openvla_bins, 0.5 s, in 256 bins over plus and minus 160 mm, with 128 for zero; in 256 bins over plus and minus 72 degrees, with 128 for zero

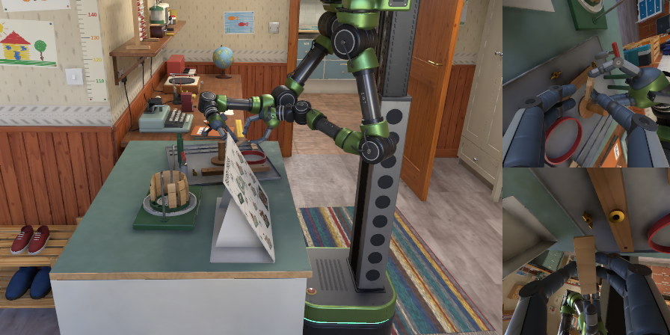R -72 -91 1868, 59 80 -6, 21 -9 97, 20, tips 0 -18 144, 12 18 146, -12 18 146. L -7 -126 1852, -74 64 21, -65 -76 7, 30, tips 0 24 145, 12 -23 147, -12 -23 146. Base. Camera 790, 2 -92 -39

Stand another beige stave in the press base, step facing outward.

128 128 128 128 128 128 10 128 128 128 128 128 128 128 128 128 117 137 131 127 131 127 37 128 123 128 128 134 128 128 133 128 128 128 128
